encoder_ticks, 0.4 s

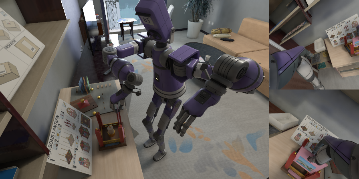R joints 107 -3 -96 97 55 -100 114, 434 128 256, 8 1 -100, 96 -26 8, 0, tips 15 41 124, 21 56 125, 3 55 125, -10 40 66. L joints 86 107 -39 103 103 -86 2, 300 500 463, 0 0 -100, -100 0 0, 96, tips 15 12 123, 21 -106 124, 4 -106 125, -13 -107 122. Torso joints 518. Base. Camera 626 695 893, -37 -68 -63, -86 51 -4
3261,2018,960,3155,2674,914,3345,0,15,41,124,21,56,125,3,55,125,-10,40,66,3029,3270,1603,3221,3222,1072,2068,96,15,12,123,21,-106,124,4,-106,125,-13,-107,122,518,0,0,2048

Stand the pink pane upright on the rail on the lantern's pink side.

3135,2024,960,3145,2548,907,3332,0,15,48,121,20,52,123,4,52,124,-10,40,66,3028,3270,1601,3222,3222,1073,2069,96,15,12,123,21,-106,124,4,-106,125,-13,-107,122,519,0,0,2048
